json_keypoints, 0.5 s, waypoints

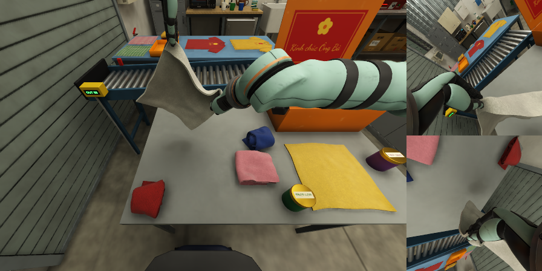R 557 -58 236, 94 -12 -32, -12 75 -65, 0, tips 11 36 105, 19 41 105, 3 43 106. L 598 72 372, 5 1 -100, -99 -10 -5, 0, tips 11 -29 105, 18 -41 105, 3 -43 106. Base. Head 0 36. Camera 213 0 474, 64 0 -77, 0 -100 0
{"right": {"points": [444.1, -44.0, 274.1, 558.2, -65.9, 242.4, 555.8, -50.9, 229.5], "thumb": [11.4, 36.1, 105.3], "index": [18.5, 41.3, 105.2], "middle": [3.1, 43.4, 106.4]}, "left": {"points": [591.6, 71.0, 491.4, 587.9, 71.0, 371.0, 607.9, 73.0, 372.1], "thumb": [11.3, -29.3, 105.3], "index": [17.9, -41.2, 105.2], "middle": [2.5, -42.8, 106.0]}, "base": [0.0, 0.0, 0.000], "head": [0.001, 0.621]}

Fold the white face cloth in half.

{"right": {"points": [441.8, -55.3, 301.2, 554.6, -65.5, 260.2, 548.7, -53.1, 245.6], "thumb": [18.8, 78.6, 78.2], "index": [14.1, 15.3, 89.2], "middle": [4.6, 26.8, 96.3]}, "left": {"points": [580.1, 90.9, 473.4, 576.6, 90.9, 353.0, 596.5, 92.5, 354.1], "thumb": [18.9, -72.6, 78.7], "index": [13.9, -14.2, 88.2], "middle": [5.2, -27.3, 95.9]}, "base": [-0.1, 0.0, 0.000]}
